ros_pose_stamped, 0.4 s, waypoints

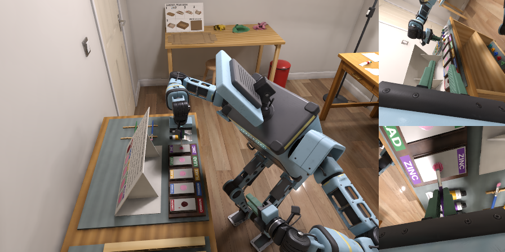R 378 -305 95, -9 -16 -98, 87 -49 0, 8. L 416 231 192, -13 -97 -21, -12 22 -97, 28. Base. Camera 888 565 972, -42 -65 -63, -83 55 -1
right_pose: {position: {x: 0.3784, y: -0.3053, z: 0.0951}, orientation: {x: 0.859, y: 0.503, z: -0.080, w: 0.049}}
right_gripper: {position: 0.0081}
left_pose: {position: {x: 0.4162, y: 0.2309, z: 0.1919}, orientation: {x: 0.005, y: -0.777, z: 0.623, w: 0.089}}
left_gripper: {position: 0.0281}
base: {forward: 0.0000, left: 0.0000, turn_left: 0.000}

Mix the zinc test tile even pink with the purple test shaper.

right_pose: {position: {x: 0.3761, y: -0.3195, z: 0.0945}, orientation: {x: 0.859, y: 0.503, z: -0.079, w: 0.048}}
right_gripper: {position: 0.0070}
left_pose: {position: {x: 0.4162, y: 0.2308, z: 0.1920}, orientation: {x: 0.004, y: -0.778, z: 0.622, w: 0.085}}
base: {forward: -0.0003, left: 0.0002, turn_left: 0.000}
